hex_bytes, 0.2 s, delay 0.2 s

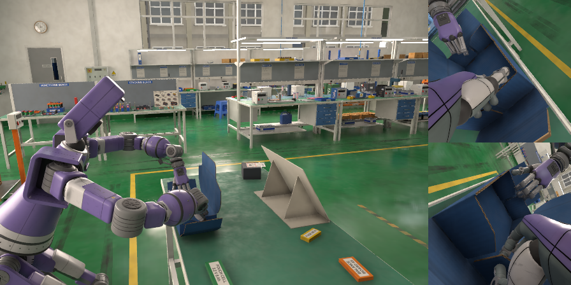R -52 653 1199, 37 90 23, -35 -10 93, 0, tips 17 37 106, 19 51 107, 6 45 62, -10 43 56. L -174 631 1458, 9 98 19, -31 -15 94, 0, tips 64 -96 80, 23 -80 104, 5 -84 111, -13 -78 106. Base. Camera 691, 0 24 97, 100 2 0

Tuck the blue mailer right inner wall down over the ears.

800800800800800800FE77F374C84F7CC8D88A8800800800800800800800800800800800800FFF80080080080C7F0804800800800800800800800800800
